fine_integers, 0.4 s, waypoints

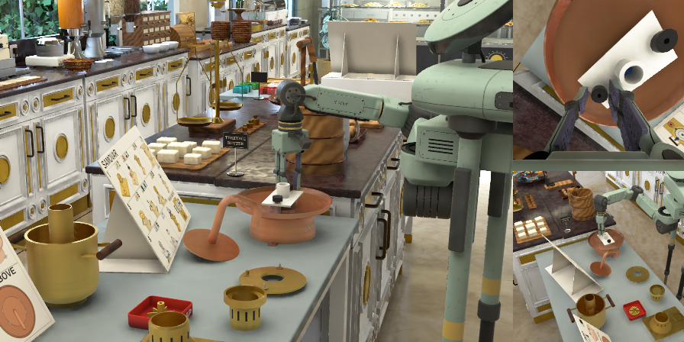R 654 -112 122, 0 0 -100, 46 89 0, 34. Base. Camera -338 1616 668, 52 -82 -25, -84 -54 0
65356,-11250,12231,7355,30493,-17,3447,0,0,0

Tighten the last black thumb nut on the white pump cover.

65437,-11305,12233,-632,31397,-44,0,1,6,4
